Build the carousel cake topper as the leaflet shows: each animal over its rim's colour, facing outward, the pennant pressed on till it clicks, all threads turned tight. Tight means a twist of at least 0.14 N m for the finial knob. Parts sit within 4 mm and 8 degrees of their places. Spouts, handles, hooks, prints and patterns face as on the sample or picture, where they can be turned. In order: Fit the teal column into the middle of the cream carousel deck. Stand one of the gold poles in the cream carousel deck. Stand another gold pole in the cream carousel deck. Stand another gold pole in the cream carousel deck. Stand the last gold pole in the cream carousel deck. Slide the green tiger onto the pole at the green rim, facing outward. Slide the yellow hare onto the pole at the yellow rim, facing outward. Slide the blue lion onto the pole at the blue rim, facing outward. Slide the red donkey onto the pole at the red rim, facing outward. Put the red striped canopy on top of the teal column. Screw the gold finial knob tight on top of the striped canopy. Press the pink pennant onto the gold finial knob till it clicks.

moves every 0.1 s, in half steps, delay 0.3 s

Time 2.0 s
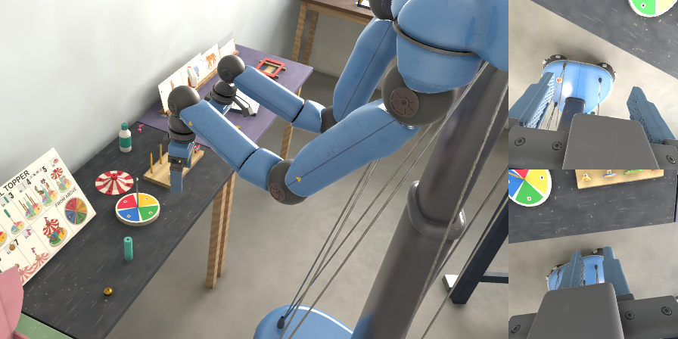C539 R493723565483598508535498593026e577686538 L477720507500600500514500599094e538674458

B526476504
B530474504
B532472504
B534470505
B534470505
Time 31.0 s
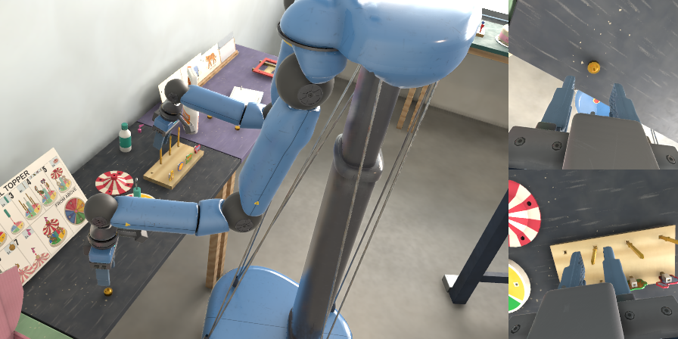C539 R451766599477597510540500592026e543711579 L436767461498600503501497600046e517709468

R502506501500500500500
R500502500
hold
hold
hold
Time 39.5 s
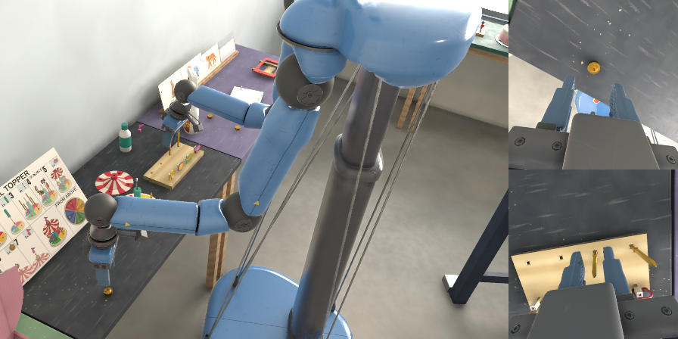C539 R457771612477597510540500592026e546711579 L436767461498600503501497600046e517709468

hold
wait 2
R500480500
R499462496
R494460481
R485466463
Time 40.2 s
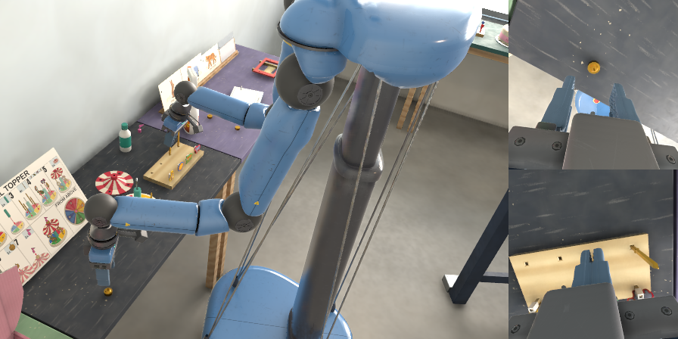C539 R457771612477597510540500592003e546711579 L436767461498600503501497600046e517709468

R472472440
R464478422
R461482412
R461486410
R461488410
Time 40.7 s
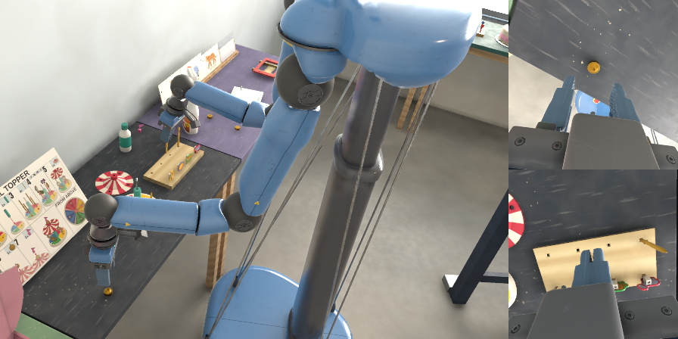C539 R453762602477597511540499592003e544711579 L436767461498600503501497600046e517709468

R462490408
R462492408
R461494410
R461498410498500499500
R461500410
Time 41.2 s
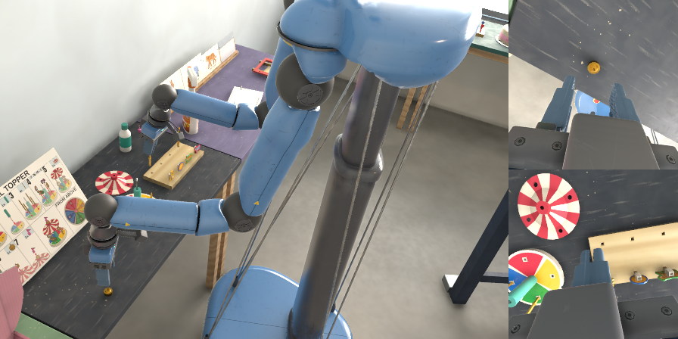C539 R442758577477597511540499592003e534710576 L436767461498600503501497600046e517709468

R464504415
R467508425498498499500
R478514448
R488516473
hold
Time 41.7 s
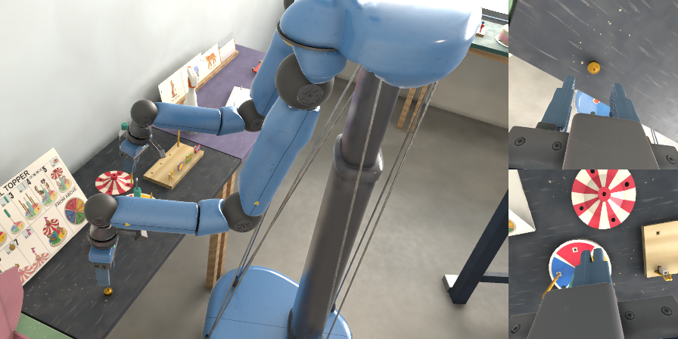C539 R432759553477597511540499592003e520707569 L436767461498600503501497600046e517709468

R500502500
hold
hold
R500514500
R500528500
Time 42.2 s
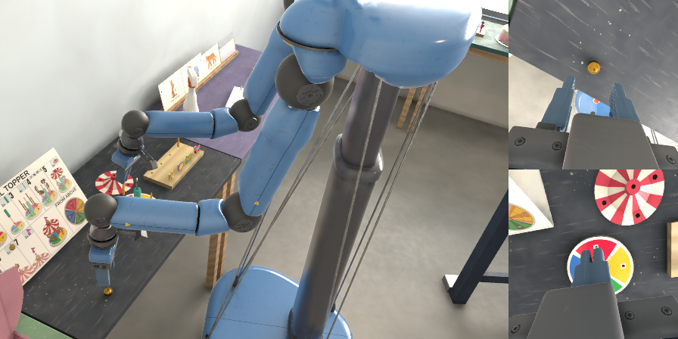C539 R429761547478597510539500592003e518706568 L436767461498600503501497600046e517709468

R500530500498500499500
R502526501
R502522501
R500518500
R500516500
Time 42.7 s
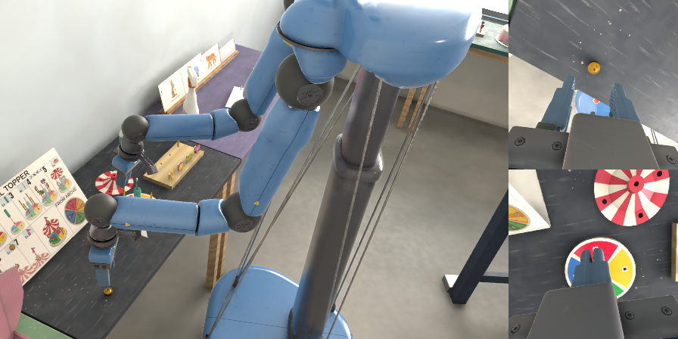C539 R429767547478597509539500592003e518706568 L436767461498600503501497600046e517709468

R500516500
R500510500
hold
hold
hold
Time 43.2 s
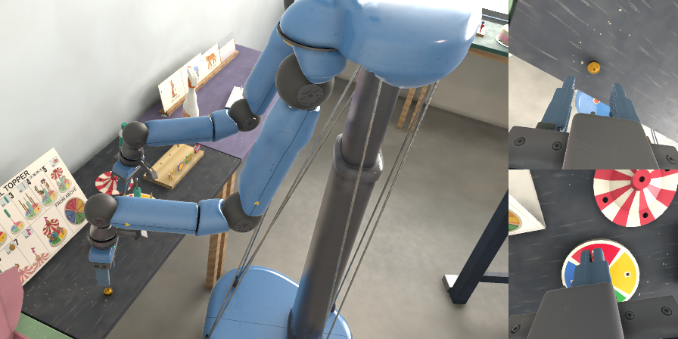C539 R430772547478597509539500592003e518706568 L436767461498600503501497600046e517709468

hold
R500502500501500498523
hold
hold
hold
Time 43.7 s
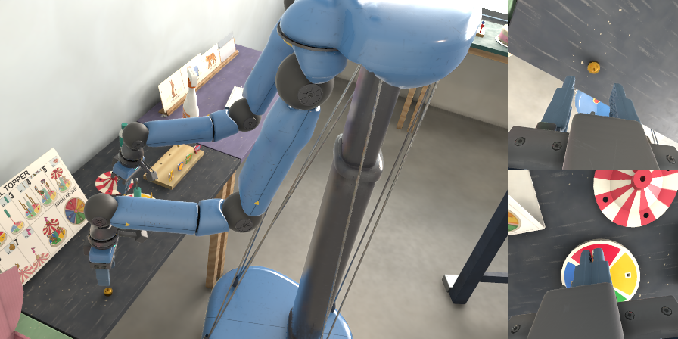C539 R430772547478597509539500592003e517706568 L436767461498600503501497600046e517709468

hold
R500498500
hold
hold
hold
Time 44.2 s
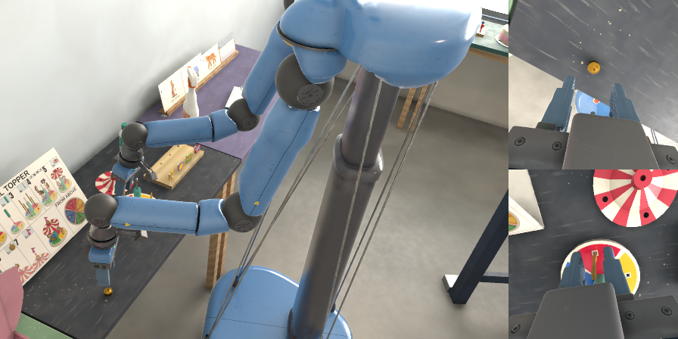C539 R430772547479597509539500592026e517706567 L436767461498600503501497600046e517709468

hold
hold
hold
hold
hold
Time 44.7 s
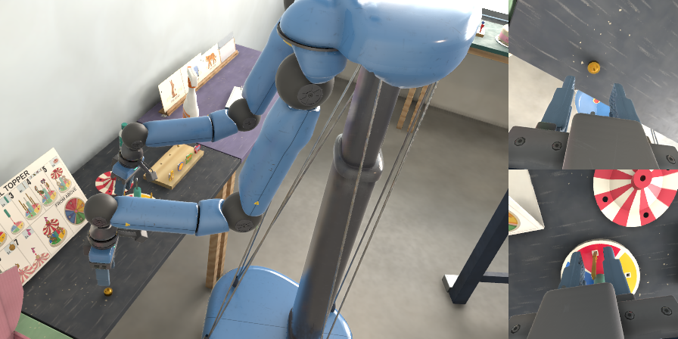C539 R430772547479597509539500592026e517706567 L436767461498600503501497600046e517709468

hold
hold
R500486500
R500470500
R500446500
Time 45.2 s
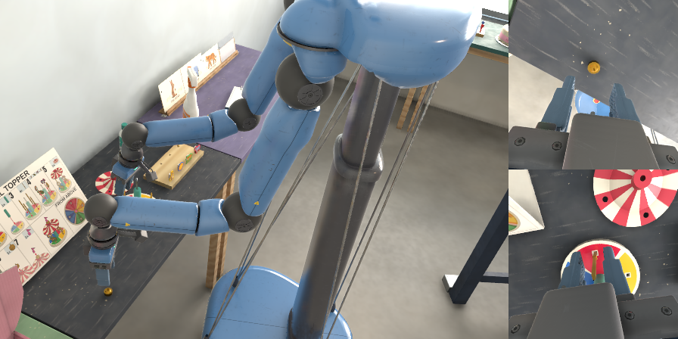C539 R430772547479597509539500592026e517705567 L436767461498600503501497600046e517709468

R503430503
R511430518
R518442538
R529458563
R537470583501502503500
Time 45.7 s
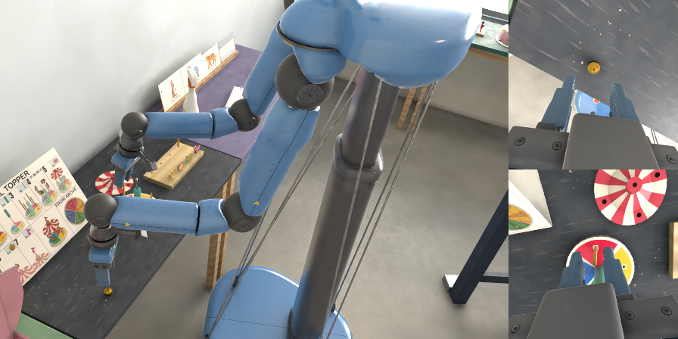C539 R430759548479597509539500592026e519706568 L436767461498600503501497600046e517709468

R542482591
R544490594
R544496594
R544500594
R544502594
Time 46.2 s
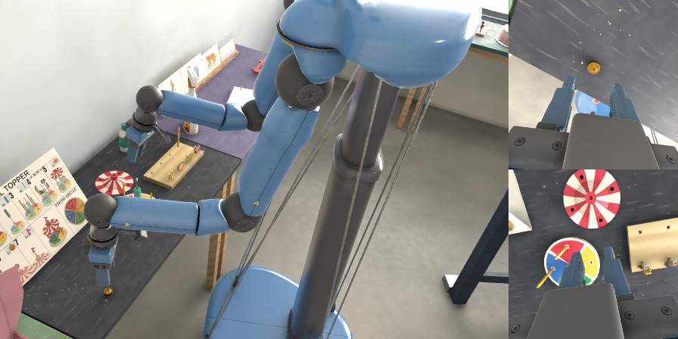C539 R439750568477597509540501592026e531710576 L436767461498600503501497600046e517709468

R544504594502500501500
R544506594
R542508593
R542510593502500501500
R542512591
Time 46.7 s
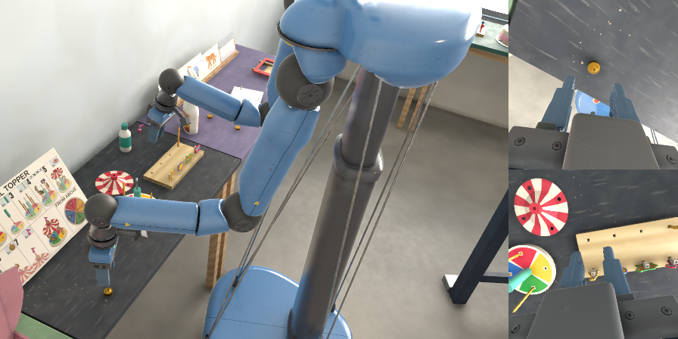C539 R451750594477597509540501592026e543711579 L436767461498600503501497600046e517709468

R540518586
R534522578
R526522553
R515518531
R504512512
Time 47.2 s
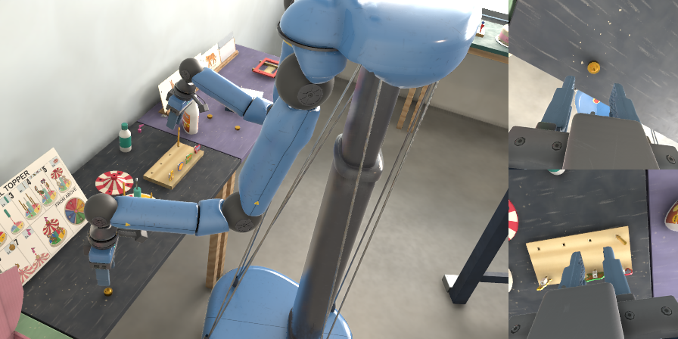C539 R462754619477597510540501592026e547711579 L436767461498600503501497600046e517709468

hold
hold
hold
R494520504
R489542507501500503500
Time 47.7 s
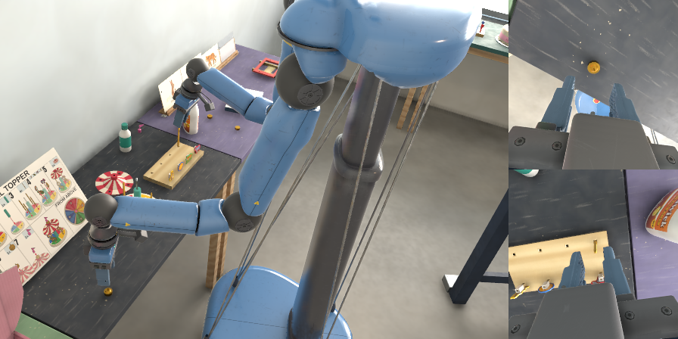C539 R465757625477597510540500592026e547711579 L436767461498600503501497600046e517709468

R490550505
R493548502
R497538501500500500500
R500526500500500500474
R500514500
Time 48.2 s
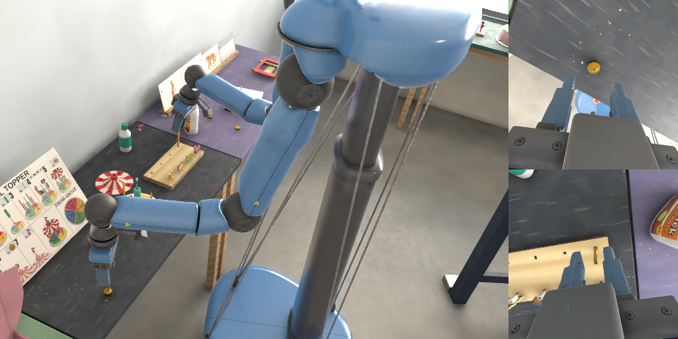C539 R463766626476597511540500592026e546711579 L436767461498600503501497600046e517709468

hold
hold
R500500500
hold
hold
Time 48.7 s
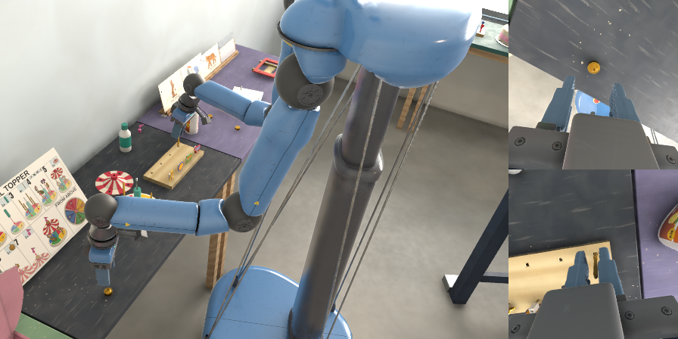C539 R463771626476596511540500592004e546711579 L436767461498600503501497600046e517709468

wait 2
R502480501
R501462496
R495460479
R489468458
R483476433
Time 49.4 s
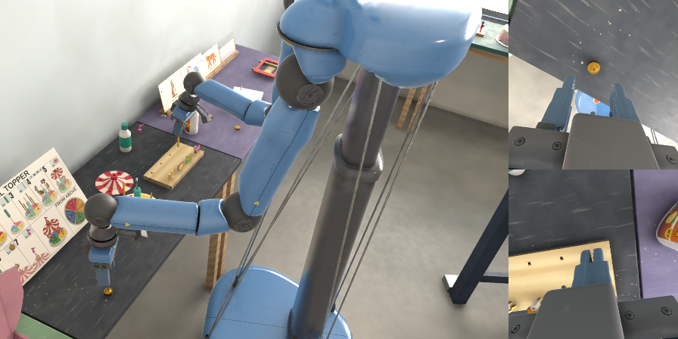C539 R463767626476596510540500592003e546711579 L436767461498600503501497600046e517709468

R478484412
R475490400498500499500
R475492400
R473496400
R473498400
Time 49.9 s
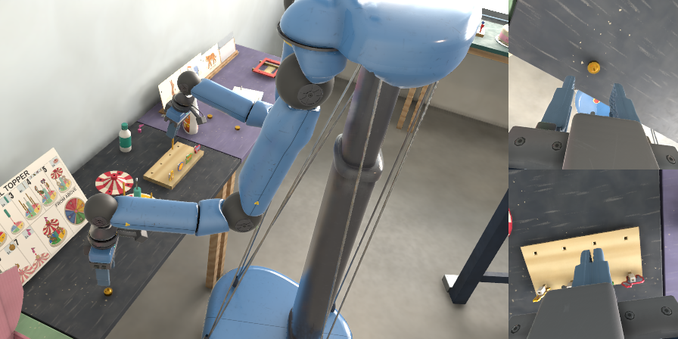C539 R458761606476597511540499592003e548711578 L436767461498600503501497600046e517709468

R475500400
R476502398
R473504400498500499500
R473506400
R476510405
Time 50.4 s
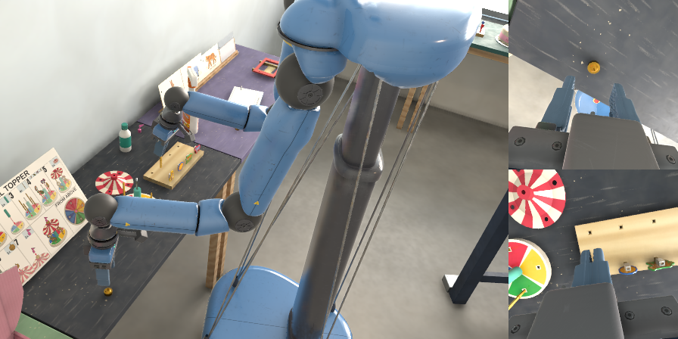C539 R451761578476597511540500592003e545711578 L436767461498600503501497600046e517709468

R478516416
R484518442
R492518468498498499500
R498512487
hold
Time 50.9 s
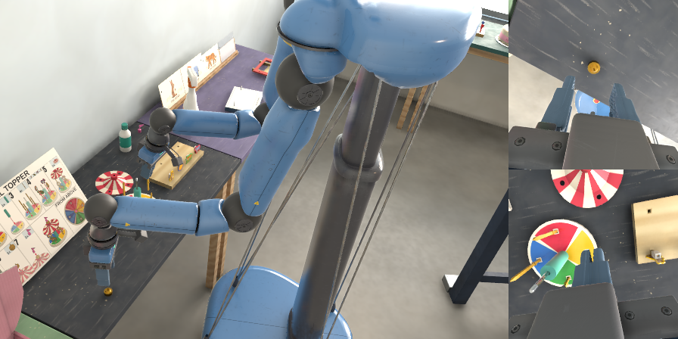C539 R445764555477597511540500592003e535710574 L436767461498600503501497600046e517709468

hold
hold
hold
R497506501502502501500
R497512501503502503500
R499514502501500503500
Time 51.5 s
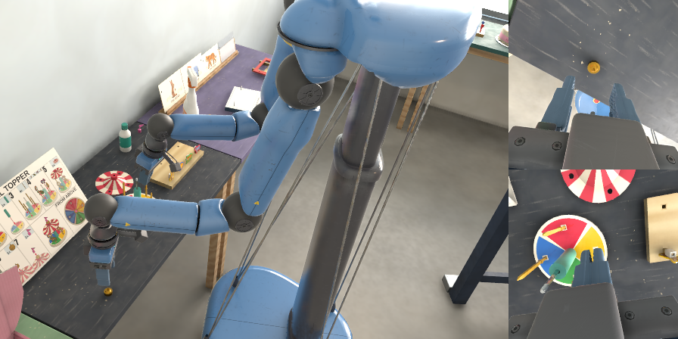C539 R445766553477597510539500592003e534710573 L436767461498600503501497600046e517709468

R502516501
R500518500
R500516500
R500510500
hold
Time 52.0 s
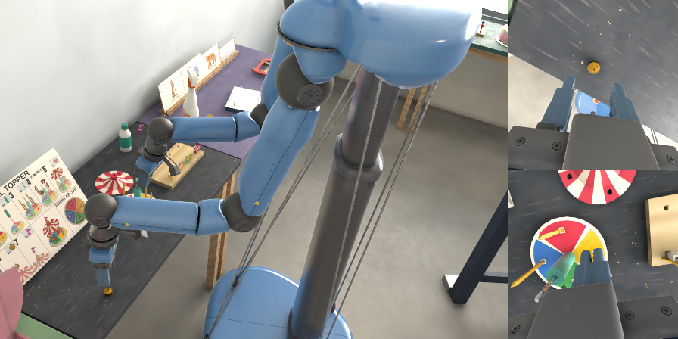C539 R445770553476596511540500592003e534710573 L436767461498600503501497600046e517709468

hold
hold
hold
R500500500500500500523
hold
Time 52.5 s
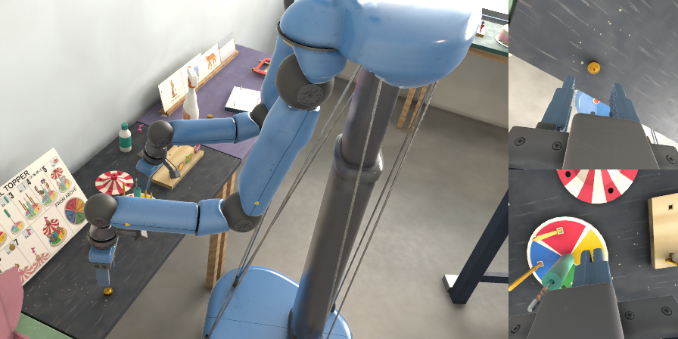C539 R445772553476596511540500592003e534710573 L436767461498600503501497600046e517709468

hold
hold
hold
hold
hold
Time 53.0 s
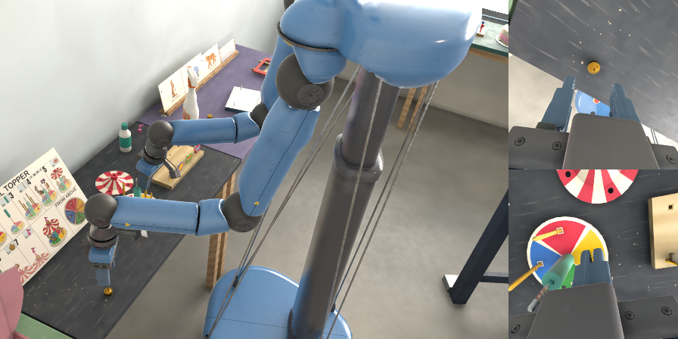C539 R445772553476596511540500592013e534710573 L436767461498600503501497600046e517709468

hold
hold
hold
R500486500
R500470500
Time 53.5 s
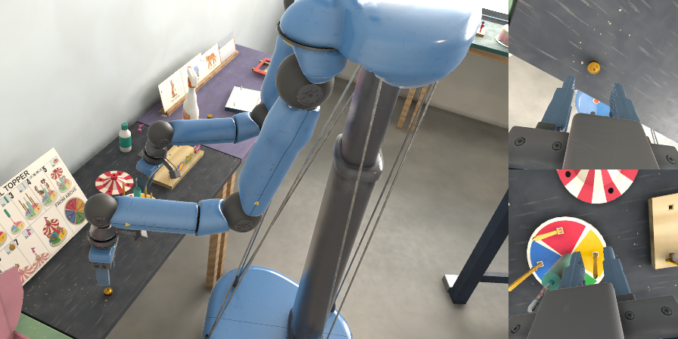C539 R445772553476596511540500592026e534710573 L436767461498600503501497600046e517709468

R500446500
R502430501500498500508
R506434508499484497500
R512448519498470495500
R519466530498464495500
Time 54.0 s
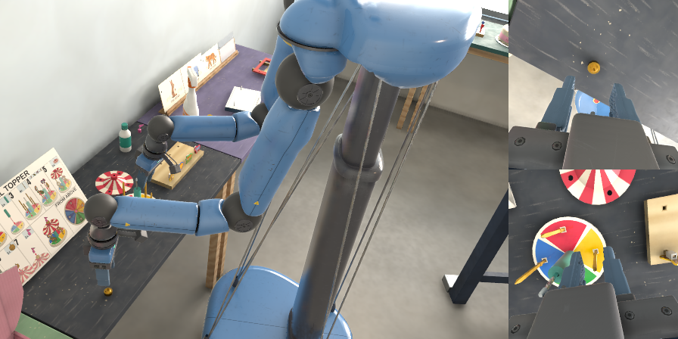C539 R445763553476596511540500592026e535710573 L436767461498600503501497600046e517709468

R522480539499464497500
R525490545499464497500
R527494545497464497500
R527500543496464499500
R527502545498464499500
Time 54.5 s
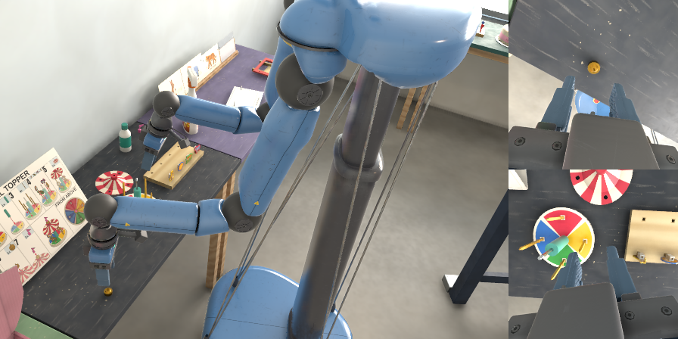C539 R449752561477597502512501599034e540711576 L436767461498600503501497600046e517709468

R527504545497464501500
R529506546497464501500
R527508545497464501500
R527510545497462503500
R527510545497462503500
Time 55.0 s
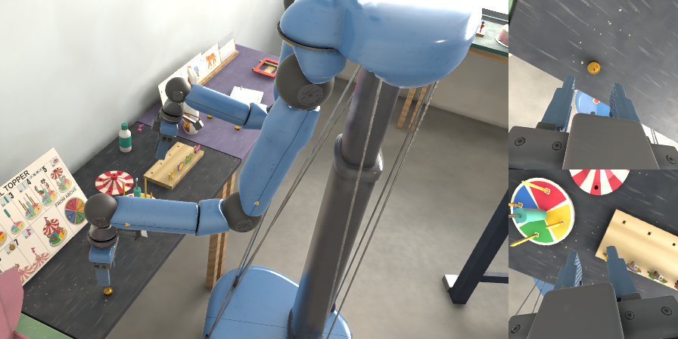C539 R457752573479597491477504597034e548712578 L436767461498600503501497600046e517709468

R527510543497464503500
R527512543498464506500
R527512545498464506500
R525514545495464507500
R525514543495464507500
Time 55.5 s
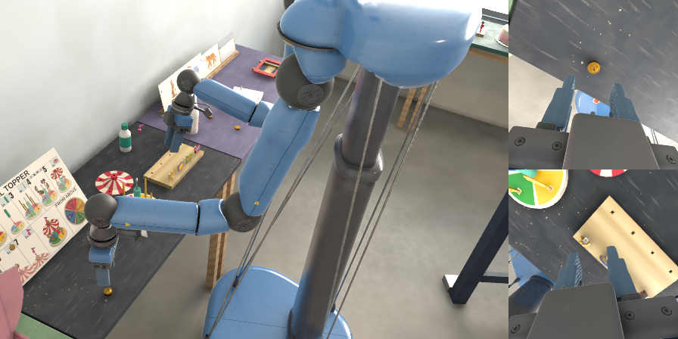C539 R464755586481596480445506583034e552711577 L436767461498600503501497600046e517709468

R525516543497464508500
R525518543497466509500
R525522538497466509500
R520524533497468509500
R514520522498478506500
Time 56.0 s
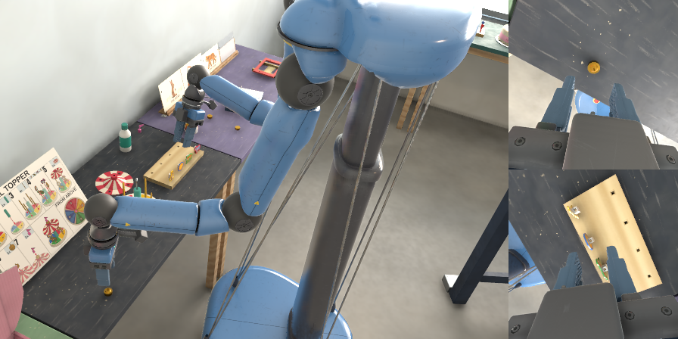C539 R471759598483594470419504559034e550711577 L436767461498600503501497600046e517709468

R507516511499486504500
hold
hold
R500500500
hold
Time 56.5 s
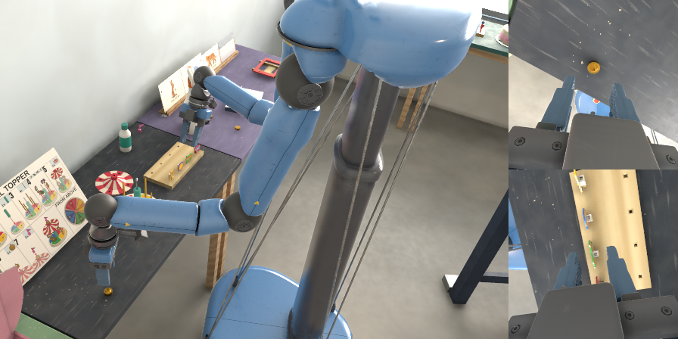C539 R475765604484591463408500540034e548712578 L436767461498600503501497600046e517709468

R500502500
R498516493
R496532486
R496540488
R496538492
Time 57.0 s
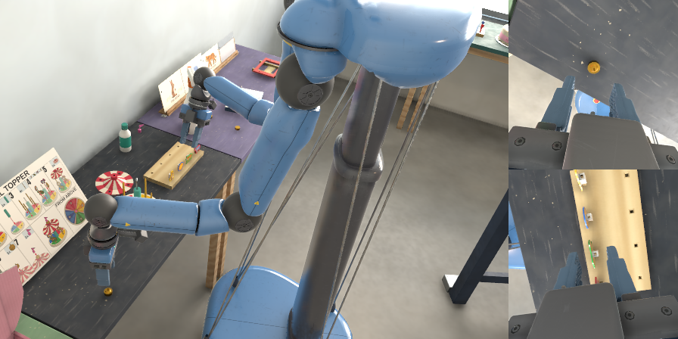C539 R475766604484592463408500540034e548711578 L436767461498600503501497600046e517709468

R499530497
R500520500500498500473
R500512500
hold
hold
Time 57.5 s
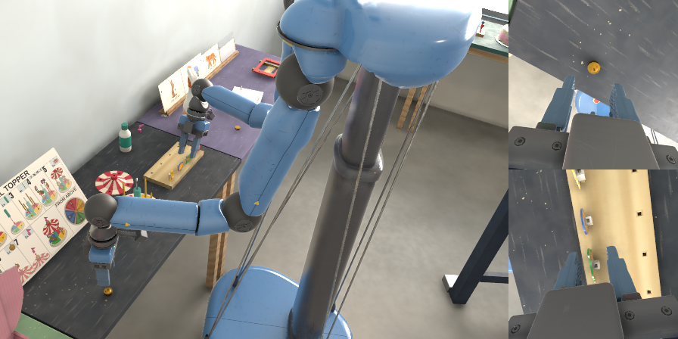C539 R474776602484592463408500540034e548711578 L436767461498600503501497600046e517709468

R502500501
hold
hold
R500500500500502500496
hold
R500500500500500500500
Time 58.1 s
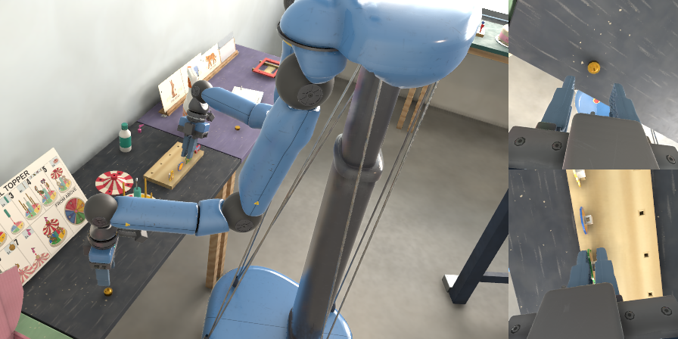C539 R474776602484592463408500539011e548711578 L436767461498600503501497600046e517709468

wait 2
R500478500
R501456496
R505442480
R506438458
R507444431
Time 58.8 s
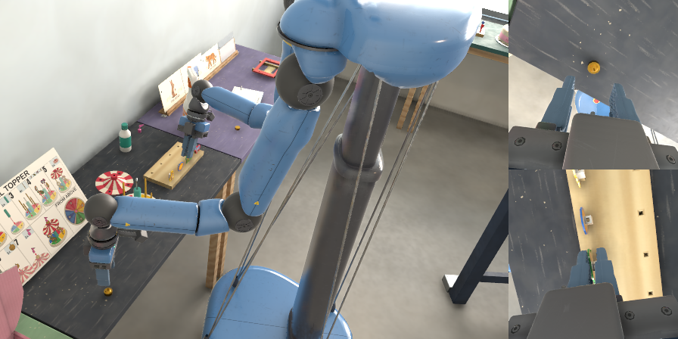C539 R474773602484592463408500540010e549711577 L436767461498600503501497600046e517709468

R503454412
R498464402
R492472400
R484478399
R475480400
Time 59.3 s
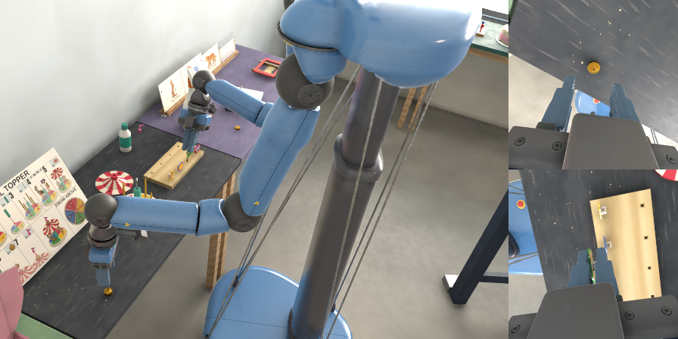C539 R475759585484592464408500540010e558711574 L436767461498600503501497600046e517709468

R469484400
R462488402
R457490405
R449494408
R444500417
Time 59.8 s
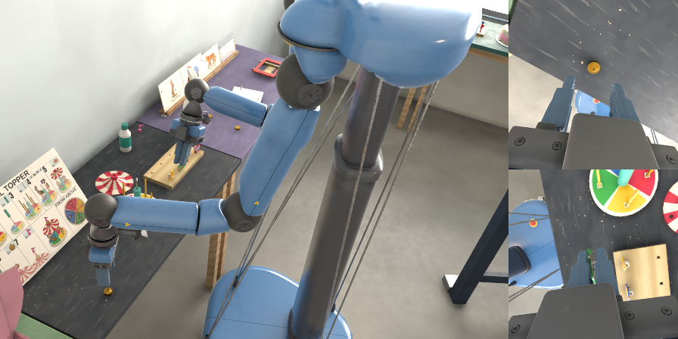C539 R470753558484592464408500540010e557711578 L436767461498600503501497600046e517709468

R445506426
R458512450
R475514474
R491510490
R499502497
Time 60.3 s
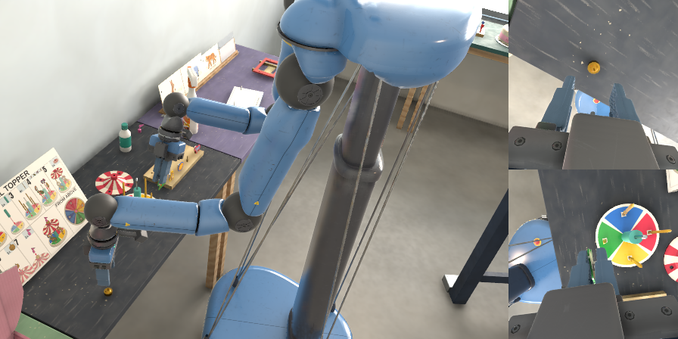C539 R456753535485592463408500540010e541711576 L436767461498600503501497600046e517709468

hold
hold
R493504502
R490508505
R492510506
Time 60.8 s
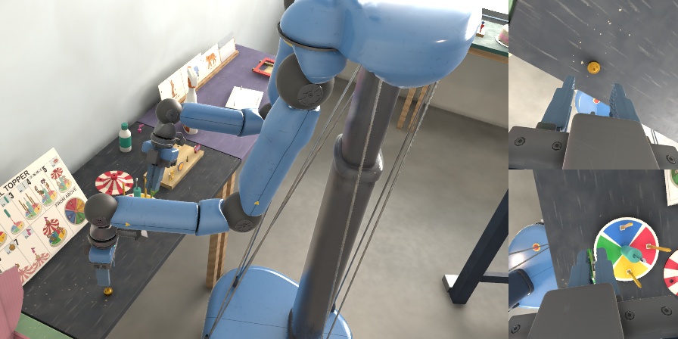C539 R454755533484592463408500540010e540711576 L436767461498600503501497600046e517709468

R495514502
R498518499
R500518500
R502510501
hold
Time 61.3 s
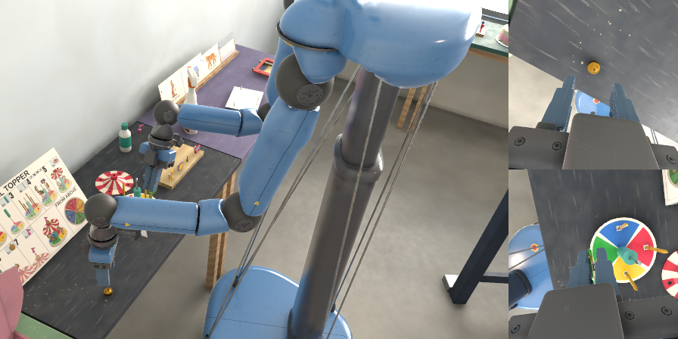C539 R452758534484592463408500540010e539711576 L436767461498600503501497600046e517709468

hold
R500500500
R500502500
R497512501498498499500
R495522502499498497500
R492532504499500497500
